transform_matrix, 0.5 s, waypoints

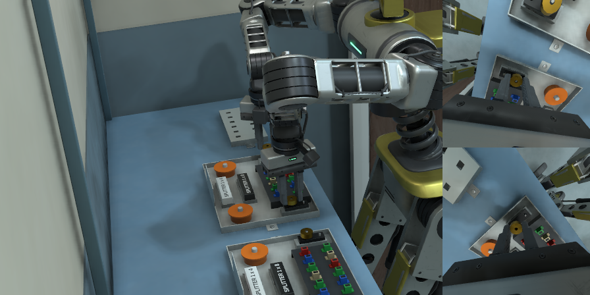R 288 -175 58, 0 0 -100, -87 50 0, 24. L 287 65 46, 0 -1 -100, 99 14 -1, 25. Base. Camera 579 1427 897, -10 -88 -46, -98 16 -10
right matrix: -0.500 -0.866 -0.002 0.288 -0.866 0.500 -0.003 -0.175 0.003 0.000 -1.000 0.058; gripper: 0.024
left matrix: -0.143 0.990 -0.005 0.287 0.990 0.143 -0.006 0.065 -0.005 -0.006 -1.000 0.046; gripper: 0.025
base: 0.000 0.000 0.000

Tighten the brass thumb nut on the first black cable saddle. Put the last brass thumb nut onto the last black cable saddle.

right matrix: -0.500 -0.866 -0.001 0.287 -0.866 0.500 -0.002 -0.175 0.003 0.000 -1.000 0.046; gripper: 0.016
left matrix: -0.148 0.989 -0.004 0.286 0.989 0.148 -0.004 0.066 -0.004 -0.005 -1.000 0.046; gripper: 0.016
